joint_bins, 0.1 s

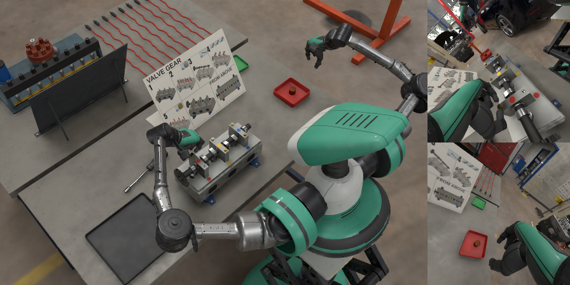R joints 114 87 -80 114 -103 86 -140, 472 -399 250, 0 0 -100, 97 -25 0, 23, tips 15 21 125, 15 73 125, 6 44 74, -10 40 66, -21 39 59. L joints 117 61 -104 97 130 -70 -59, 486 195 158, 0 0 -100, -3 100 0, 8, tips 17 -30 107, 18 -63 108, 6 -44 74, -10 -40 66, -21 -39 60. Torso joints 226. Base. Camera -263 698 1404, 47 -38 -80, -65 -76 -2

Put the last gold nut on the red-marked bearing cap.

128 128 128 128 128 128 128 60 128 128 128 128 128 128 128 128 128 128 128 128 128 128 128 133 138 128 136 123 131 143 22 128 128 128 128 128 128 128 128 128 128 128 128 128 128 128 128 128 128 128
